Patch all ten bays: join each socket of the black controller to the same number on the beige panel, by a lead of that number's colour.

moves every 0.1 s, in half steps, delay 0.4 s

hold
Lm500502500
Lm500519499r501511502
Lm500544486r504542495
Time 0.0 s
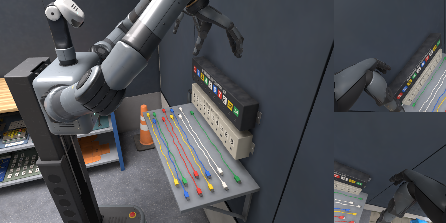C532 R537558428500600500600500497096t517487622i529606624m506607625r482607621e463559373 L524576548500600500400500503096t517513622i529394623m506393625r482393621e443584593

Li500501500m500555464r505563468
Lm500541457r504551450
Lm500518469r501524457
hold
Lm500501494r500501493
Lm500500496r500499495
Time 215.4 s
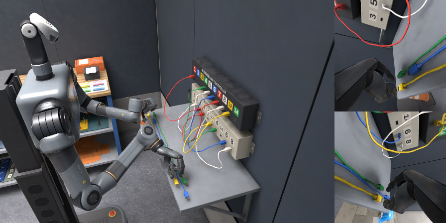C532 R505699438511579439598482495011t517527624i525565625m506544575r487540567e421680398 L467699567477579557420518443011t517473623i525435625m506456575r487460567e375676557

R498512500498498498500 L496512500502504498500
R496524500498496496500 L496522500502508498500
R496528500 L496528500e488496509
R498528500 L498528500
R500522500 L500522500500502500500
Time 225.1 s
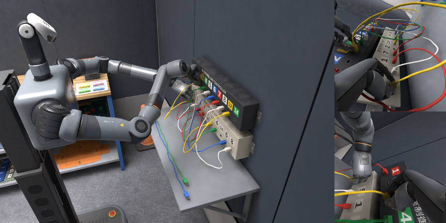C532 R537641541556581515513474596002t514533624i524557625m506545563r486543556e470637438 L530681564560579512444530578002t514467623i524443624m506455564r486457557e405630587

R476504497490486510500t502494499i501507499m500499504r500499504 L480502493505506518500t502505500i501493500m500501504r500501504
R484502499494492508500t502496500m500500506r500499505 L486502495503504514500m500500506r500502506
R494502500496496504500t502497500i500504500m500500506r500499505 L492502498t502502500m500500506r500502507
R498500500498498502500m500500506r500499505 Lm500500506r500501505
R500500500t501500500m500499505r500499505 Lm500501505r500500504
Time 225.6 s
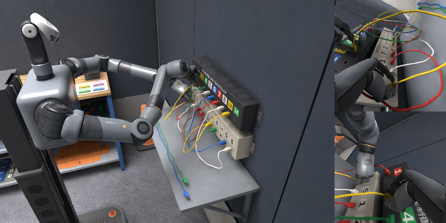C532 R535642541553584514509478597007t514530624i525561625m506545563r486543556e470637436 L528682563553584512444525579006t514470623i525440625m506455564r486457557e404627588

Rm500499504r500499504 Lm500501504
R500500498 L502498498
L502500498
hold
hold
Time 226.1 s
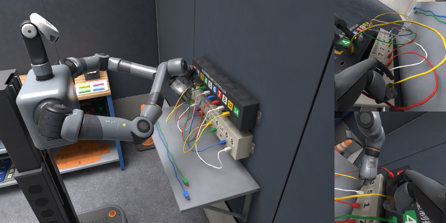C532 R532642540549586514506481598013t516526624i525567625m506544572r487541564e471636437 L525682563548587512444520580012t516474623i525433625m506456573r487460565e404626588

hold
hold
hold
hold
hold
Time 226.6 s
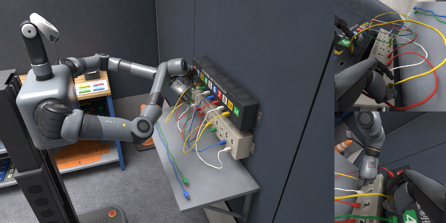C532 R533643540549586514506481598013t517526624i525566625m506543574r487540566e471636437 L526682562548587512444520580012t516474623i525433625m506456575r487459566e404626588

Rt500506500i499495500 Lt501496500i500504500
R500500498
Ri499495500 Li500504500
Rt500505500i499494500 Lt500498501i499505500
Rt500505500i499495500 Lt500498501
Rt500505500i499494500 Lt500497500i500505500
Rt500505500i499494500 Lt500495500i500505500
Rt500505500i499494500 Lt500495500i500505500
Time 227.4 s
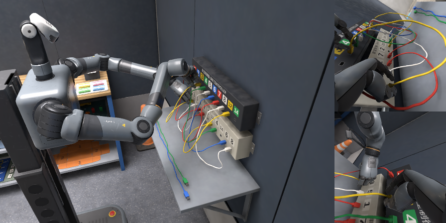C532 R533643540549586514506481598005t517531624i525561625m506543574r487540566e471636436 L526682562548587512444520580006t517470623i525438625m506456575r487459566e404626588

Rt501503499i500496498 Lt500495500i500505500
Rt501511497i499489496m500500498r500500498 Lt500495500i500505500
R502500500t502516495i499484494m500500497r500500497 Lt500495499i499505499
Rt502517495i499484494m500500497 Lt501489497i499511496m500500498r500500498
Rm500500497r500500497 L502500500t502484494i499516493m500500497r500500497
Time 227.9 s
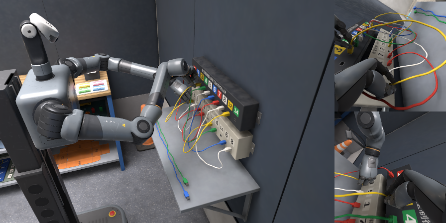C532 R532643540549586514506481598000t516536625i524555626m506543574r487540566e471636436 L526682562548587512444520580000t517465624i524445625m506456575r487459566e404626588

Ri499485494m500500497r500500497 Lt502484495m500500497
Rm500500497 Lm500500497r500500497
Rm500500497r500500497 Lm500500497r500500497
Lm500500497
Ri499484493m500500497r500501497 Lm500500497r500500497
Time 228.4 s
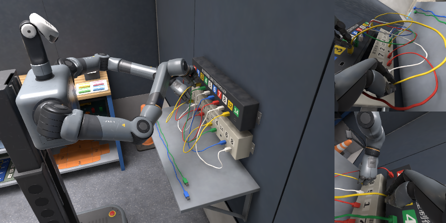C532 R532642540549586514506481598000t516537624i524553626m506544570r487540562e471636436 L525682562548587512444520580000t517463624i524447625m506456572r487459564e404626588

R504500500 L504500500
R508498502 L506498502m500500497r500499497
R514496505m500501498r500501499 L514496505
R522500505 L522500507m500500497r500499498
R530506507 L532502509
R538508508 L537504512
R542510508 L541504514m500499499r500499499
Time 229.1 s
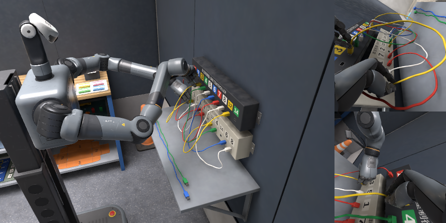C532 R533642540549586514506481598000t516537624i524552625m506544565r487541558e471636437 L526682562548587512444520580000t517463624i524447626m506456566r487459558e404626588

R538512508t501511496i500493497m500500501 L537506512e523496489
R538514506t500511497i499494498m500500502r500500502 L537508514e523498489
R540516506m500500503r500500503 L537510514
R540518504
R538522504m500499503r500499502 L535514516
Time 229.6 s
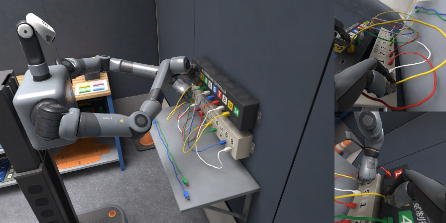C532 R535640541549586514505481598000t518537625i524550624m506545564r487542557e471632440 L528681563548587512444520580000t517465625i524448625m506456564r486457556e408628585

R538522504500502500500
L537512516
R526518501 L524508511
R504516496 L502504506
R492514494 L492504502
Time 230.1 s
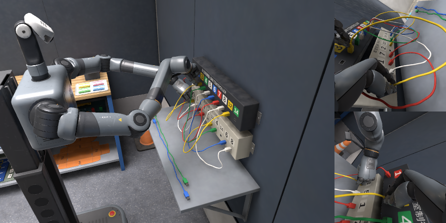C532 R535640542549586514505481598000t518535625i524548624m506544568r487541560e471632441 L529681563548587512444520580000t517466625i524449625m506455563r486457556e410627585

R494512494t500511497i500492497 L494502500
R496508496 L496502500
R500508500
L498502500
R500508500
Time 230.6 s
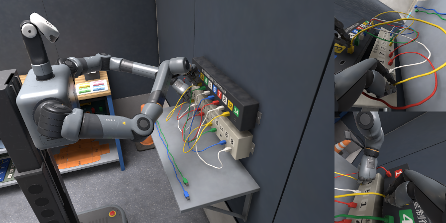C532 R535641541549586514506481598000t517540624i524551625m506544568r487541560e471634438 L528682563548587512444520580000t515465624i524449625m506455563r486457556e407626587

hold
hold
R500508498
R500500500500500500500 L500500500500500500500 B500500500
hold
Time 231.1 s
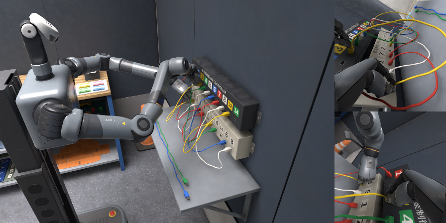C532 R534641541549586514506481598000t515542623i524550625m506544568r487541560e471635438 L527682563549586512444520580000t515464624i524448625m506455563r486457556e406626587

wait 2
Rr500500501
Rt502504498i499495498m500500501 Lt503488496i499511496m500500501r500501502
Rt502495500i500504500m500500504r500500503 Lt502498498i500500499m500501506r500501505
Rt502488500i501513500m500500506r500499505 Lt502507499i501490499m500501508r500504507
Rt502486500i501515500r500499505 Lt502509500i501488500m500500506r500502507
Rt501487500 Lt502510500i501488499m500500506r500500506
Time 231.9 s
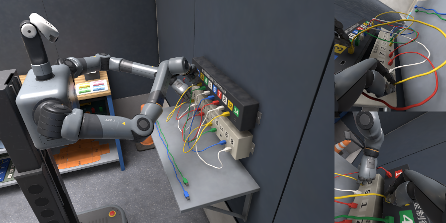C532 R534641541549586514506481598000t515542624i524550625m506544568r487541561e471635438 L527682563549586512444520580000t515463624i524448625m506455563r486457556e406626587

Rt500494500 Lt501505500i501494500r500499504
Rt500499500i500501500 Lt500501500i500499500m500500503
hold
R480498493500500496500 L480496495502500496500
R455496484503500488500 L453492488504500490500
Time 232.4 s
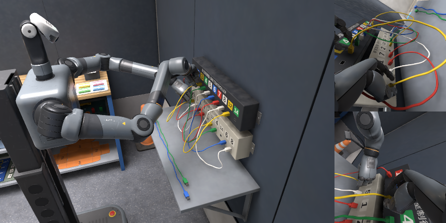C532 R534641541549586514506481598011t517527623i525565625m506544574r487540567e471635438 L527682563549586512444520580010t517472623i525435624m506456573r487460566e406626587

R431494477505502478500 L429492481507500480500
R413492474507506472500 L415494474507500472500e397524523
R409496470507512472500 L407498470507502470500
R422508448505520478500 L397500467507502474500
R440520421503530486500 L390500465505500480500
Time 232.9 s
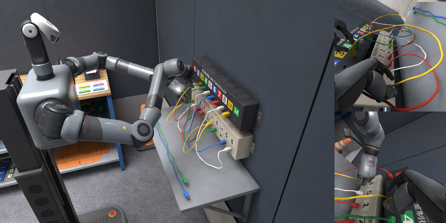C532 R528641539555583515505479598011t517527623i525565625m506544575r487540567e470638434 L521681561553583515445521581010t517472624i525435625m506456575r487460567e400624590

R463530400502536496500 L390502465502492490500
R485536391500538504500 L399500467500482498500
R499540390500540506500 L425502474498468504500
R505542390500540506500 L449506484498458506500
R507544390500540506500 L464506490498452506500
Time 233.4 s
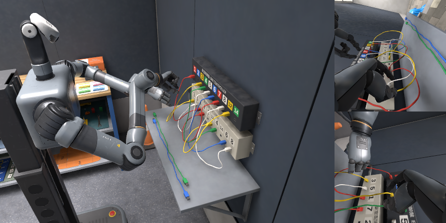C532 R509642524572569507517472594011t517527623i525565625m506544575r487540567e462655421 L494679553570569519450528582010t517472624i525435625m506456575r487460567e370636591

R507542388498540506500 L472506493498450506500
R507542388498540506500 L474508491496450506500
R507542388500540506500 L476510491496452506500
R507542388500540506500 L478514491498452506500
R507542390500540506500e458508452 L480516493498452504500
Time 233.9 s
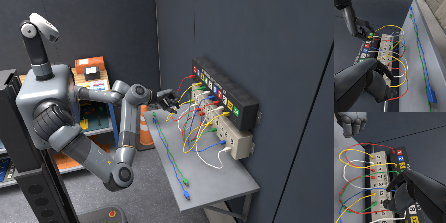C532 R508653494566573484550472582011t517527623i525565625m506544575r487540567e451666406 L478679548558572539425528560010t517472624i525435625m506456575r487460567e349660572

R507544388500542506500e460504452 L484520495498452504500
R507542388500542504500 L488526499498452506500
R507542388498540504500 L496528502498452506500
R509542390498538506500 L504528504498452504500
R509548392500540506500 L508528504498452504500e559514473
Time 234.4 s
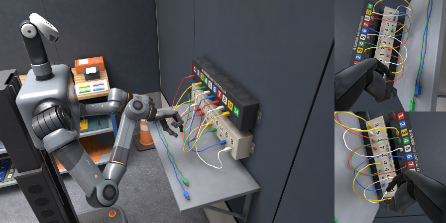C532 R509664463552576462578475558011t517527623i525565625m506544575r487540567e439670393 L471682547533576557406526521010t517472624i525435625m506456575r487460567e350677547

R511558398500540504500 L512526507498454504500e568508503
R514576417500538504500 L518528511500454504500e575504516
R517588439500534504500 L522530511500454502500e579500516
R516586465498526502500 L524528511498460502500e575496514
R515572487498518500500 L526526511498470502500e564492511
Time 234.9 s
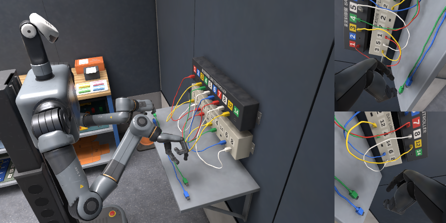C532 R510676432532579447594479526011t517527623i525565625m506544575r487540567e427671382 L470690548502578562405522476010t517472624i525435625m506456575r487460567e361683532

R510550498500512500500 L524520509500480502500e546494502
R506530502 L518514507500488502500e528496495
R502514502500502500500 L508508502e512498497
L502502500
hold
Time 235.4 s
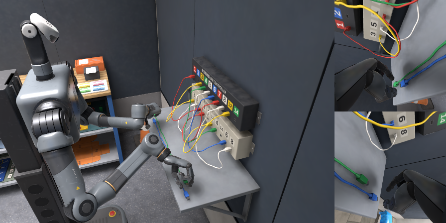C532 R514697420516579440598481501011t517527623i525565625m506544575r487540567e422674383 L475698551479578558419519444010t517472624i525435625m506456575r487460567e381683535

hold
R498512500500496502500 L500512498498508498500
R498526500498494502500 L500524496496514496500
R498530500 L498528496
R500526500500498500500 L498526498
R500522500 L500522500
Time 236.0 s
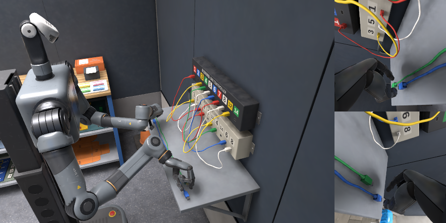C532 R514700421515579440598481500011t517527623i525565625m506544575r487540567e422674385 L477699552476578557421518441010t517472624i525435625m506456575r487460567e385682535

R500514500 L500514500
R500506500 L500506500
hold
hold
R500500500
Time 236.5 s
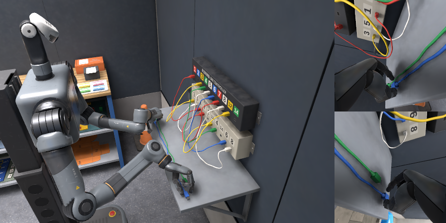C532 R514706421516578440598482503011t517527623i525565625m506544575r487540567e421675384 L477706551481580557418519446010t517472624i525435625m506456575r487460567e381683536

Rt500502500i500498500 Lt500497500i500502500
Rt500504500i500495500 Lt500495500i500504500
L500500500t500495500i500504500
Rt500504500i500495500 Lt500496500i500505500
Rt500503500i500495500 Lt500496500i500505500
Rt500501500i500497499 Lt501495498i500506498r500500499
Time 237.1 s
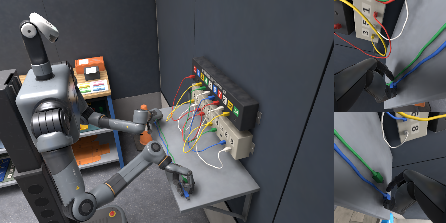C532 R514707421516578440598482503010t517528623i525565625m506544575r487540567e420675384 L477707551481580557418519446009t517472624i525435625m506456575r487460567e381683536

Rt501507498i500493497m500500498r500500498 Lt501488497i499512496m500500497r500500497
R502502500t501513496i499488495m500500497r500500497 Lt502483495i499517494
Rt502514496i499487495m500500497 Lm500500497r500500497
R500500500t502514496i499486495m500500497r500500497 Lm500500497r500500497
Rm500500497r500500497 Lt503484495m500500497r500500497
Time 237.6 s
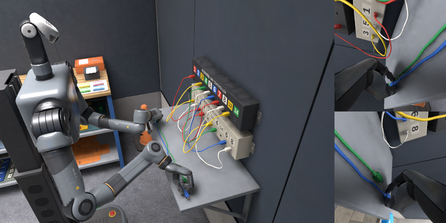C532 R514707421516578440598482503004t517531624i525560625m506544575r487540567e420675384 L477706551481580557418519446003t517467624i525439625m506456575r487460567e381683536

Rm500500497r500500497 Lm500500497r500500497
Rm500500497r500500497
Lm500500497r500500497
R498496500m500500497r500501497 L500496500
R494472502500496500500 L498476498500502500500
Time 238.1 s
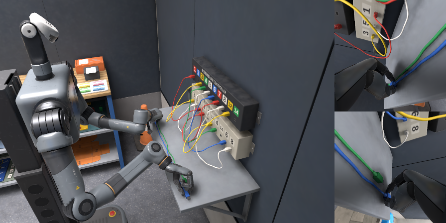C532 R514707421516578440598482503002t516533623i525558625m506544570r487540562e421675384 L477706551481580557418519446001t515466623i525440625m506456570r487459562e381683536

R486446509500490500500e497490480 L494452492500506500500m500500497r500499498
R461432528502476498500t504514496m500501498r500501499e485488469 L487430485500518500500
R438434551502464498500e474488465 L481418479498530498500
R438450575502456500500e481490473 L479420479498538498500m500499499r500498499
R452468592502452500500r500501499e495492486 L485428481498540498500
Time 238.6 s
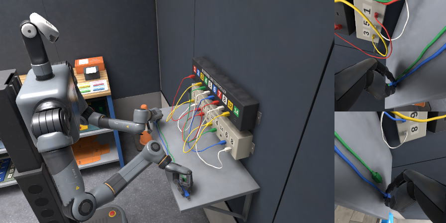C532 R514705421516578440598482504002t515533623i525558625m506544566r487541558e420674384 L477705551481580557418519447001t514465623i525440625m506456566r487459558e381683536

R461480600502450500500e506494494 L501434486498540498500
R467482603504450500500e514496499 L516434491498542498500
R469482603504450500500e520496503 L526436493498542498500
R467482603504448500500e526496507 L534440498498540498500
R467482605504448500500e530496509 L540444502498540498500
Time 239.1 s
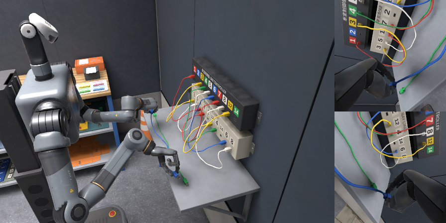C532 R501691437536579451591481536003t516533623i525558625m506545564r487542557e416671377 L473684546499581559406520471001t514465623i525441625m506455563r486457556e374682541

R469482605504450500500e537496514 L544446502498542498500
R471480605504450500500 L546448504498542498500
R475482603504448500500 L546450504496540498500
R491482604506448500500 L548450504496540498500
R513484601506450500500 L548450506498542498500
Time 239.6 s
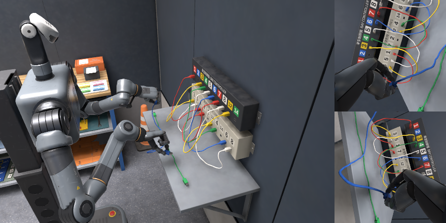C532 R493686465554580474565480573003t516533623i525558625m506545564r486543556e422671378 L481668544523581554403522509001t514465623i525441625m506455563r486457556e377679550

R552488591504454500500 L550450506498542496500
R586494578504462500500 L552452508496542496500
R611496557504476500500 L556458511496542498500
R622498542502488500500 L560462511496540498500
R624500536 L569466513496538498500
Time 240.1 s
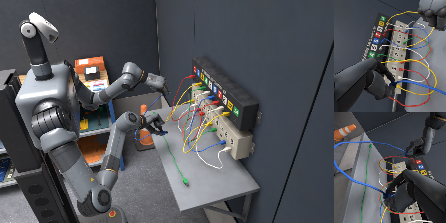C532 R489681494559580504525477594003t516533623i525558625m506545564r486543556e437668385 L495654545543581540414524545001t514465623i525441625m506455563r486457556e387672560

R623500534502500500500 L577472518498536498500
R607500529 L571484519498524498500
R583500522t505514496 L561494517498512498500
R555498513t502514495i499485494 L542500510
R534496508 L524500505500500500500
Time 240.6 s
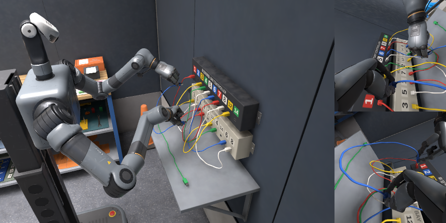C532 R516681510557580516506476597003t516533623i525558625m506545564r486543556e457657396 L511642547557580519437527573001t514465623i525441625m506455563r486457556e400661569

R516498503
L502500500
hold
hold
hold
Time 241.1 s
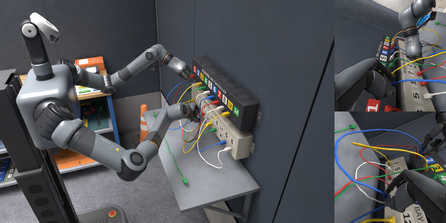C532 R536681515557580516506476597002t515533623i525558625m506545564r486543556e465650406 L526640550559580511447528580001t514465623i525441625m506455563r486457556e411653570

hold
R500498500
hold
L498500498
hold
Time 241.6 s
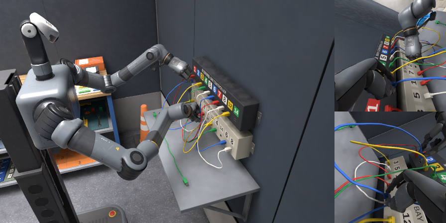C532 R536681515557580516506476597002t514533623i525558625m506545564r486543556e465650406 L526640550559580512447528580001t514465623i525441625m506455563r486457556e411653570

hold
L500498500
R508502500504502502500 L506498502498494500500
R520504499512504507500 L514498505496486500500
R524504499514504507500 L518500505498484500500
